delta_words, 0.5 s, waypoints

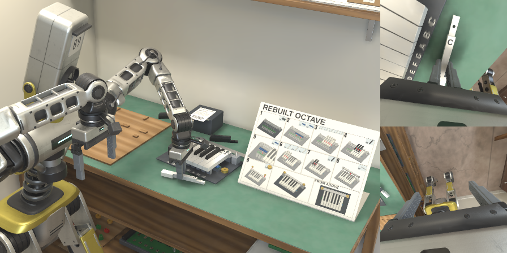R -223 692 1132, 0 100 0, -52 0 -86, 110. L -12 1011 1591, 0 100 0, -38 0 -93, 13. Base. Camera 1033, 1 46 89, 100 -2 0

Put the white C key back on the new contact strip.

R right 0 L left 1 up 54 away 20 ccw 9 close 13
